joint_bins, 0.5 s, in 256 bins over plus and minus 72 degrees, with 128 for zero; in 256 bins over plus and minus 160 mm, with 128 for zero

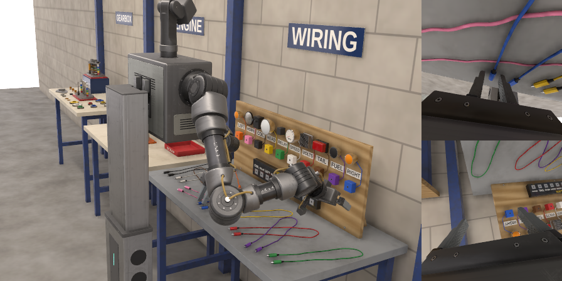R joints -18 37 33 115 -58 -20 52, 448 -474 232, 80 22 -57, -27 96 0, 110. L joints 63 18 -120 88 -60 3 -19, 298 173 20, -47 -2 -88, 3 -100 0, 30. Torso joints 936. Base. Camera -671 -1568 865, 48 83 -27, 87 -49 3

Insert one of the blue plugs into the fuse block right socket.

128 128 128 128 128 128 128 255 128 128 128 127 128 129 128 1 128 128 128 128
